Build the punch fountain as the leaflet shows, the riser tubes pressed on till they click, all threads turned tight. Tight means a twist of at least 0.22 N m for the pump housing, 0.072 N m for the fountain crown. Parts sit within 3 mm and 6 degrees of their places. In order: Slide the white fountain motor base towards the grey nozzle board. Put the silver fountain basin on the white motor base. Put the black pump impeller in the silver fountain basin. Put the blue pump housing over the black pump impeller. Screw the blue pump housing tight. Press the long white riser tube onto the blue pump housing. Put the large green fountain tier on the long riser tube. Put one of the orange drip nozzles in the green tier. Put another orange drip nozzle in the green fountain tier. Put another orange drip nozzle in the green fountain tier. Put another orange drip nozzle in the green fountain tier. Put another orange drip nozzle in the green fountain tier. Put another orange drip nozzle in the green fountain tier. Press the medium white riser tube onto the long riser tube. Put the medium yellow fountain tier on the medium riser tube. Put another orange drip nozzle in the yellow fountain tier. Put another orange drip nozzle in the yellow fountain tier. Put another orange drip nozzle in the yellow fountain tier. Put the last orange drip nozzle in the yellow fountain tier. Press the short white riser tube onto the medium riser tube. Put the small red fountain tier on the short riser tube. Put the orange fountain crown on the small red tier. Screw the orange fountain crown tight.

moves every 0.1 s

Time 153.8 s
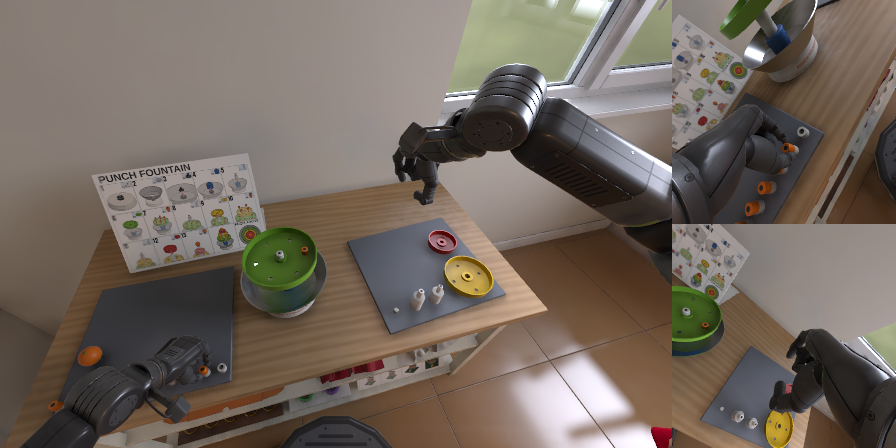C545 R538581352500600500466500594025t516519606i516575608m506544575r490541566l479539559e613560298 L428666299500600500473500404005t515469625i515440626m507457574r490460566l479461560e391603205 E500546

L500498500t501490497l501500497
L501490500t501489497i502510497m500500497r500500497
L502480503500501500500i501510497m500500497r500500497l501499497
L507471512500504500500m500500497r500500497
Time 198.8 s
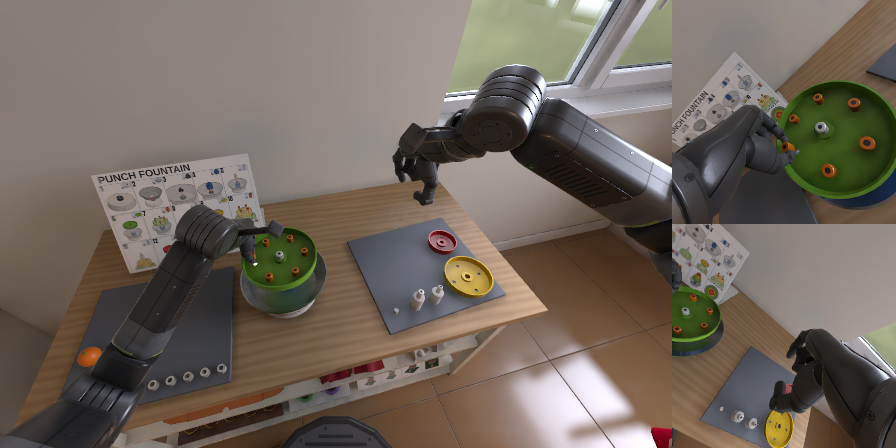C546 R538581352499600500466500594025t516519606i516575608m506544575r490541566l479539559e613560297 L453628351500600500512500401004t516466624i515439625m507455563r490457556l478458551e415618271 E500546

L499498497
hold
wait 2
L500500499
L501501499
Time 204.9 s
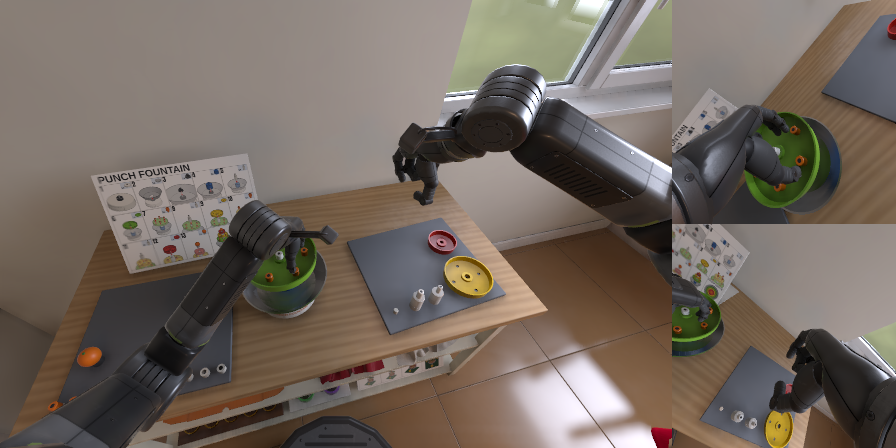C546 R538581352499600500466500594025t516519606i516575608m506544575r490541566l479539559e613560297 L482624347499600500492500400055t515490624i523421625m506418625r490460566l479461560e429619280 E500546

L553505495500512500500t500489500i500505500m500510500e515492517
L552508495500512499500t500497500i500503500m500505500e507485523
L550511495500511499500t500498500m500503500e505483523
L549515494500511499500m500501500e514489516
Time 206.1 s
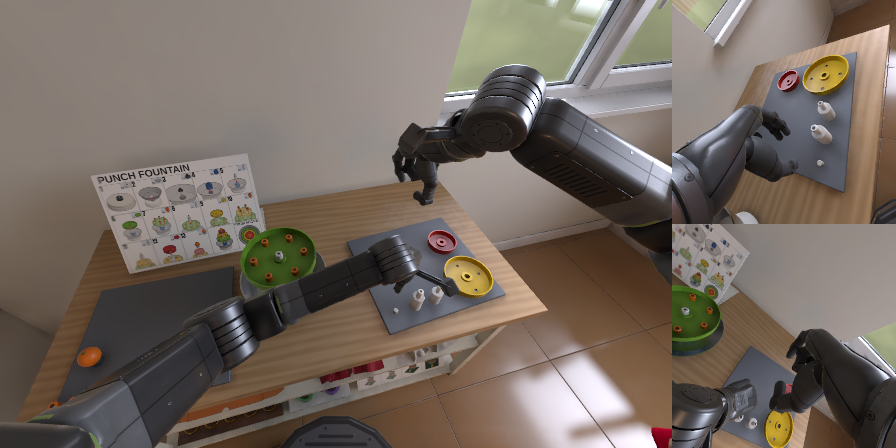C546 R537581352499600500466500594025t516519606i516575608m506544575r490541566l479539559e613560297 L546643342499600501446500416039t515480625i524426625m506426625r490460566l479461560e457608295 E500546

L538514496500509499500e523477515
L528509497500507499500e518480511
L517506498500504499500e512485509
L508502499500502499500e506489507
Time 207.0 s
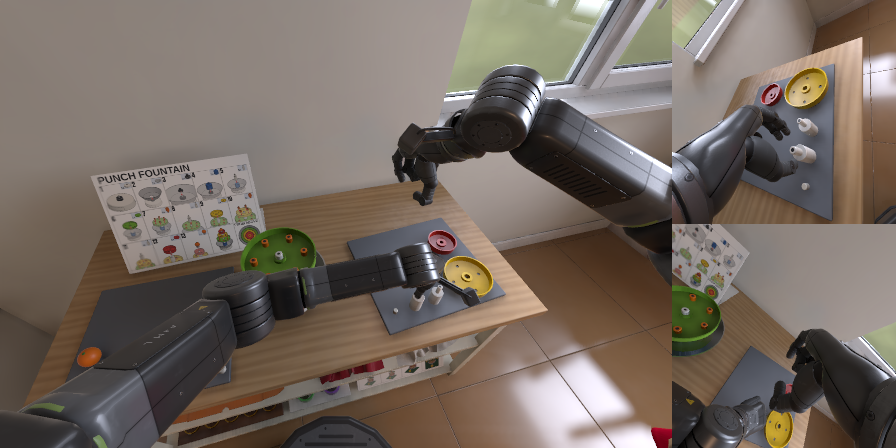C546 R537581352499600500466500594025t516519606i516575608m506544575r490541566l479539559e612560297 L557648341500600500439500421039t515480624i524426625m506426625r490460566l479461560e465598302 E500546

L499509499e501499501
L499521498e502498501
L498526499e503502498
L499525499t500497500i500502500m500503500
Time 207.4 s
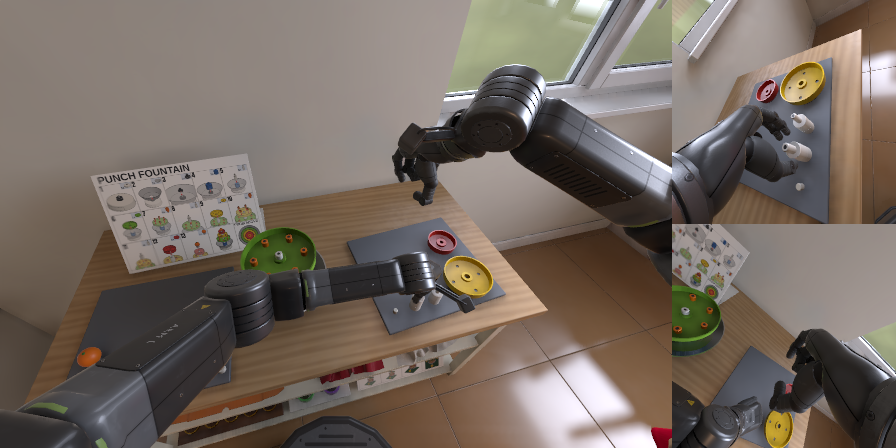C546 R537581352499600500466500594025t516519606i516575608m506544575r490541566l479539559e612560297 L557655341500600500438500421039t515480624i524426625m506426625r490460566l479461560e465598302 E500546

L499520499t500495500i500505500m500505500
L499514498t500495500
L499507499t500495500i500505500m500505500
Lt500496500i500505500m500505500
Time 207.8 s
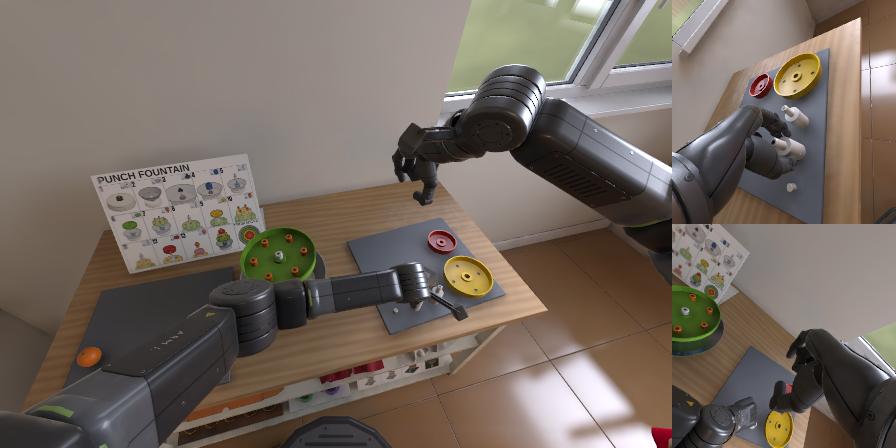C546 R537581352499600500466500594025t516519606i516575608m506544575r490541566l479539559e612560297 L557662341500600500439500421028t515475624i524431625m506432625r490460566l479461560e467600299 E500546

Lt500496500i500505500m500505500
Lt500501500i500505500m500499500
Lt501488497i499504499m500505498r500500499l500500499
Lt502476492i498509497m500511495r500500497l501500497
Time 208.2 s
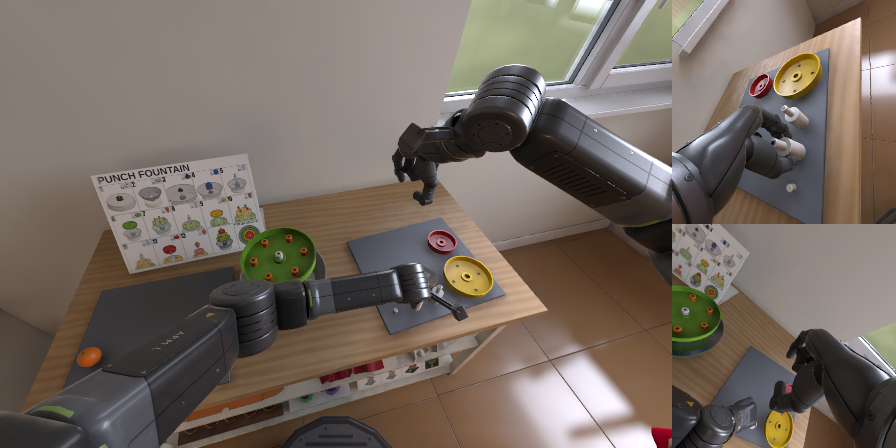C546 R537581352499600500466500594025t516519606i516575608m506544575r490541566l479539559e612560297 L557662341500600500439500421026t515474625i524435626m506433625r490460566l479461560e467600299 E500546

L499498499t502475492i498509497
L499489499t502478493i499510497r500500497
L496479500t502478493i499511497m499512496r500500497l501500497
L485471501
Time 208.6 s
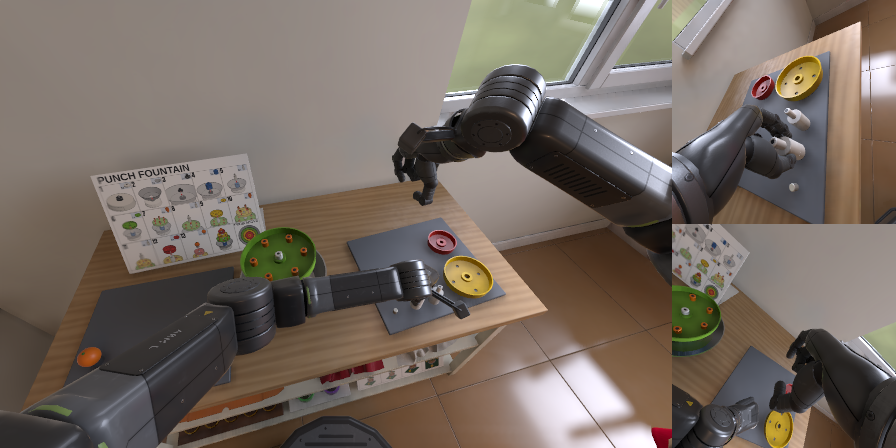C546 R537581352499600500466500594025t516519606i516575608m506544575r490541566l479539559e612560297 L557658341500600500439500421023t515472624i524434625m506434625r490460562l479461557e465599300 E500546

L472468504r500500497e469488516
L461467505t502476492i498512496r500500497l500500498e460483518
L455469506t502473490i498513495m500514494l500500498e456483515
L452469506t503470489i498515495m500515494r499499497l500500498e454484510
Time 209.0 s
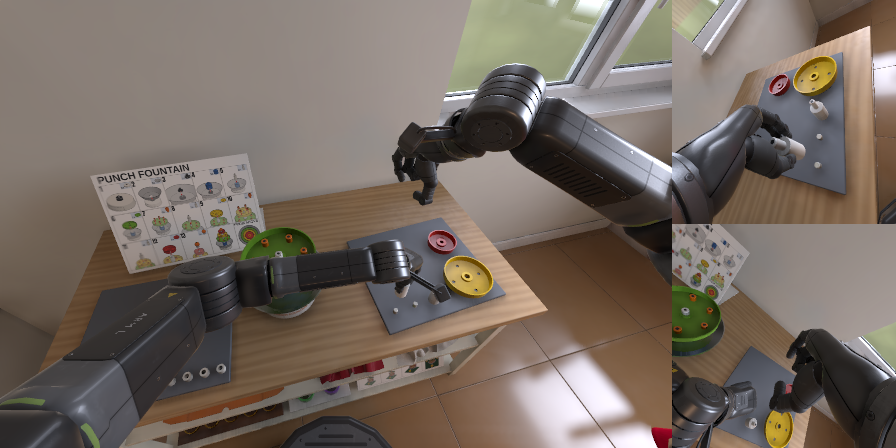C546 R537581352499600500466500594025t516519606i516575608m506544575r490541566l479539559e612560297 L543645343500600501439501421023t515472624i524435625m506434625r491460559l479461553e449594307 E500546

L452469506t503468488l500499498
L452469506m499516493
L453470506i497515495r500499499l500499499
L452470506
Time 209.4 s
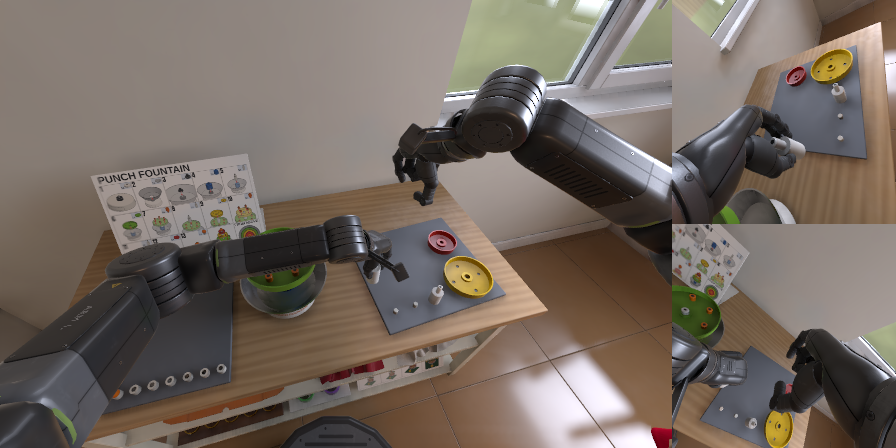C546 R538581352499600500466500594025t516519606i516575608m506544575r490541566l479539559e613560297 L523633346500600501439501421022t515472624i524435625m506434625r490459557l479460552e430588308 E500546

L452470506
L450473506r500499499l500499499e457481493
L449476507e458479491
L448479507
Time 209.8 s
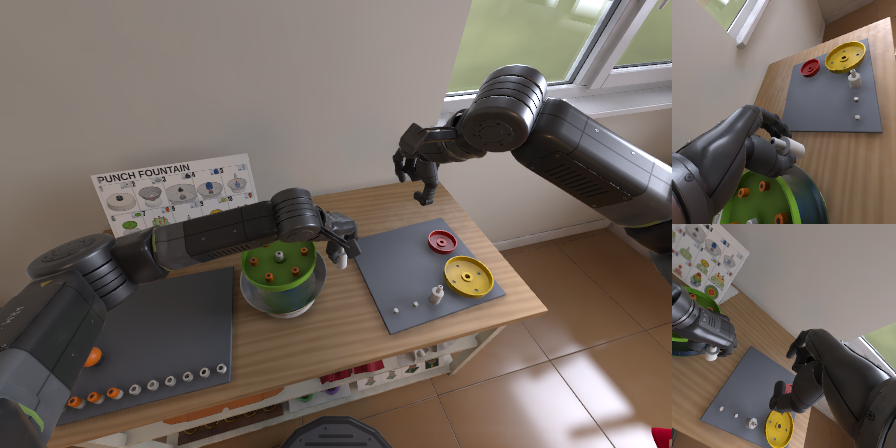C546 R538581352499600500466500594025t516519606i516575608m506544575r490541566l479539559e613560297 L503622349500600501439501421022t515472624i524435625m505434625r490458556l478459551e412580305 E500546

L448482507
L446485507
L446488507
L451492506
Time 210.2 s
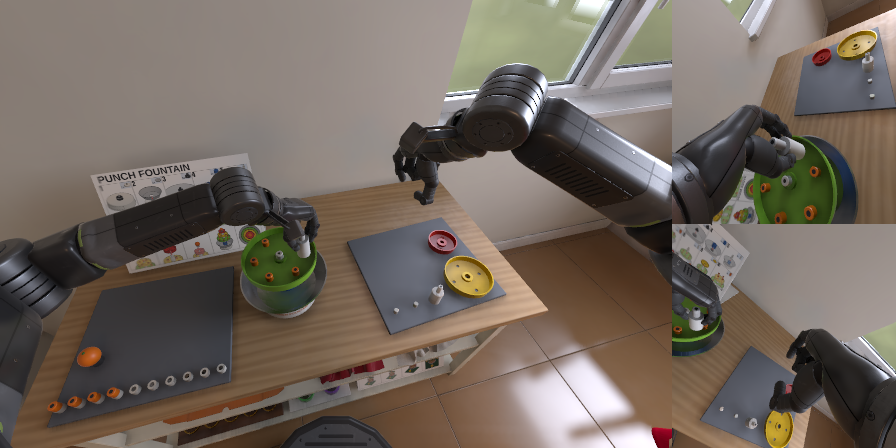C546 R538581352499600500466500594025t516519606i516575608m506544575r490541566l479539559e613560297 L481616352500600501439501421022t515472624i524435625m505434625r490458556l478458551e396574296 E500546

L458496505
L473502503
L486507501499500501500
L495507500
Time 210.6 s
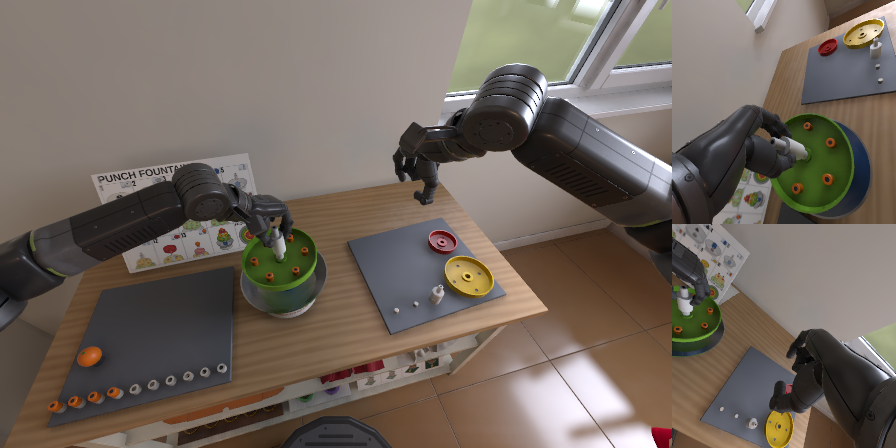C546 R538581352500600500466500594025t516519606i516575608m506544575r490541566l479539559e614560297 L469616354500600500439500421022t515472624i524435625m505434625r490458556l478458551e389573290 E500546

hold
L501500499
hold
hold
hold
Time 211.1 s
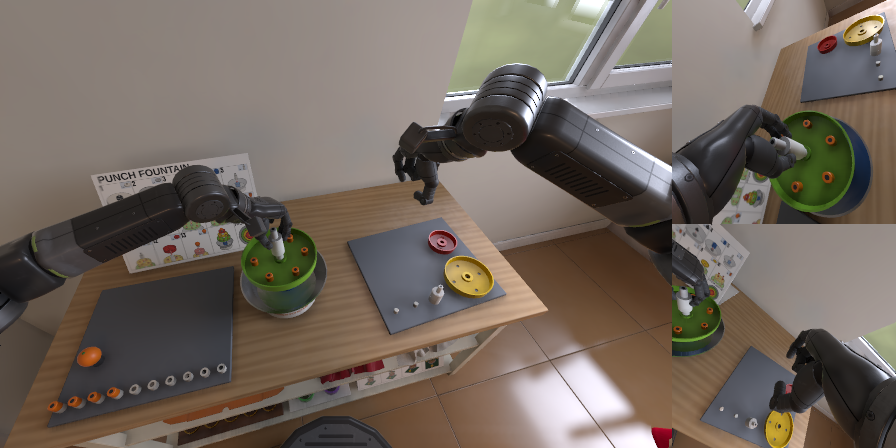C546 R538581352500600500466500594025t516519606i516575608m506544575r490541566l479539559e613560297 L468618354499600500439499421022t515472624i524435625m505434625r490458556l478458551e389573290 E500546

L500499499
hold
L500501499
L500503499
L500505499
L500505500
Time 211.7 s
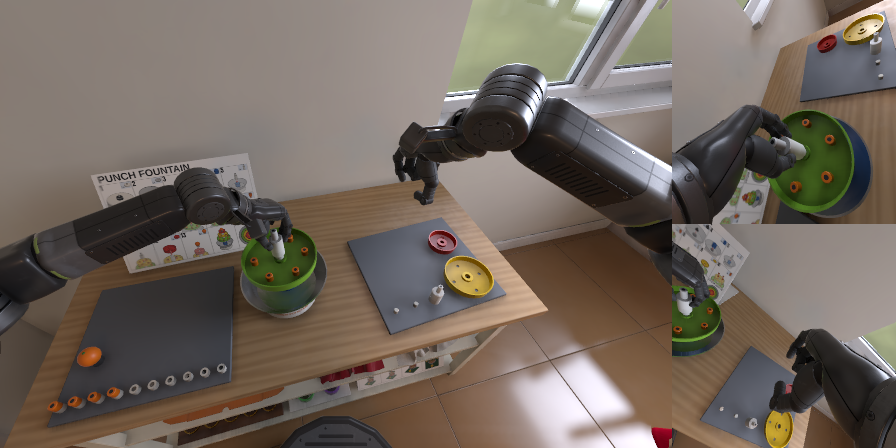C546 R538581352499600500466500594025t516519606i516575608m506544575r490541566l479539559e613560297 L468619354499600500439499421022t515472624i524435625m505434625r490458556l478458551e389574289 E500546

L500504500
L500504499
L500505499
L500505499
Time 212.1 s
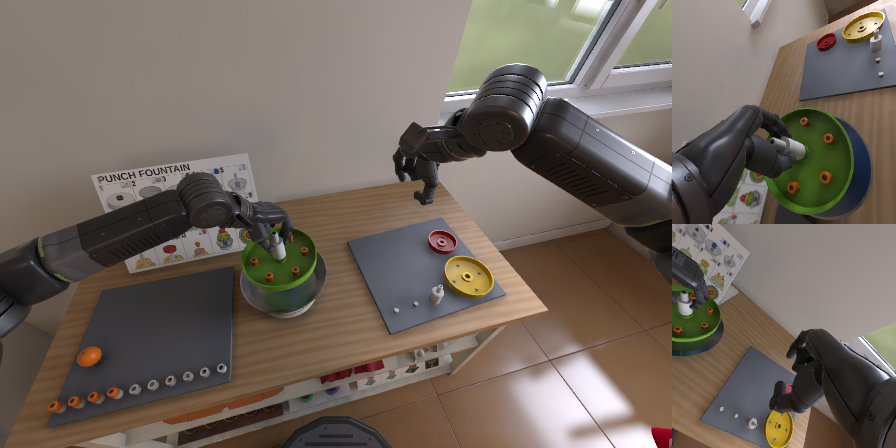C546 R538581352499600500466500594025t516519606i516575608m506544575r490541566l479539559e613560297 L468621354500600500438499421022t515472624i524435625m505434625r490458556l478458551e389575289 E500546

L500505499e499499499
L499504499
L499505500
L499507499500500500500
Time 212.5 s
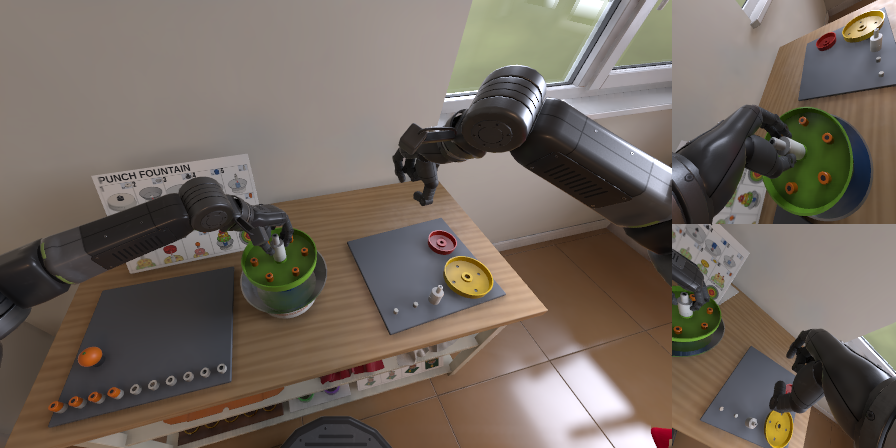C546 R538581352499600500466500594025t516519606i516575608m506544575r490541566l479539559e613560297 L468623354500600500438500421022t515472624i524435625m505435625r490458556l478458551e389575290 E500546

L499509499
L499511500
L499513500
L499499501500500500500
